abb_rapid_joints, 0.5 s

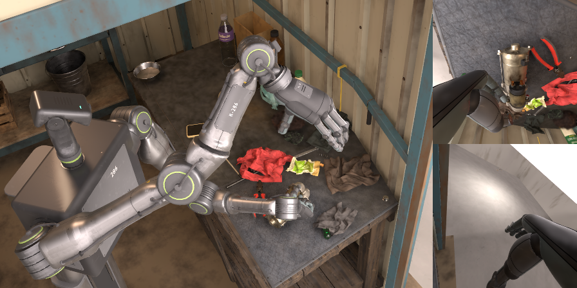R joints 119 1 38 12 -115 31, 704 96 846, 0 0 -100, 100 0 0, 114, tips 18 -13 147, 25 124 148, 5 125 149, -15 125 145, -33 123 122. L joints 19 9 88 -35 -101 -87, 567 493 128, -4 98 -17, -19 16 97, 16, tips 18 -31 148, 18 -78 148, 7 -52 88, -12 -48 78, -26 -47 71. Torso joints 869. Camera 902 -801 1727, -32 64 -70, 94 33 -13
T_ROB_R: MoveAbsJ [118.6,1.3,38.3,11.5,-114.8,31.4], vmax, fine, tool0;
T_ROB_R: g_MoveTo 114.2;
T_ROB_R: Set_thumb [17.7,-12.7,147.0];
T_ROB_R: Set_index [25.1,124.1,148.4];
T_ROB_R: Set_middle [4.7,124.6,149.1];
T_ROB_R: Set_ring [-14.9,125.1,144.7];
T_ROB_R: Set_little [-33.4,123.0,122.4];
T_ROB_L: MoveAbsJ [19.2,9.0,88.3,-35.0,-101.0,-87.4], vmax, fine, tool0;
T_ROB_L: g_MoveTo 16.2;
T_ROB_L: Set_thumb [17.7,-30.9,147.9];
T_ROB_L: Set_index [18.1,-77.8,148.4];
T_ROB_L: Set_middle [7.4,-51.9,88.1];
T_ROB_L: Set_ring [-12.0,-47.7,78.3];
T_ROB_L: Set_little [-25.5,-46.6,70.9];
Set_torso [868.9];

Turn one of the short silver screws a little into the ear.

T_ROB_R: MoveAbsJ [118.7,1.3,38.4,11.6,-114.9,31.4], vmax, fine, tool0;
T_ROB_L: MoveAbsJ [18.5,8.9,87.0,-34.9,-99.4,-86.4], vmax, fine, tool0;
T_ROB_L: g_MoveTo 18.7;
T_ROB_L: Set_thumb [17.9,-31.2,147.9];
T_ROB_L: Set_index [17.2,-82.5,149.5];
T_ROB_L: Set_middle [7.1,-51.9,88.0];
T_ROB_L: Set_ring [-12.1,-47.7,78.4];
T_ROB_L: Set_little [-25.2,-46.6,71.0];
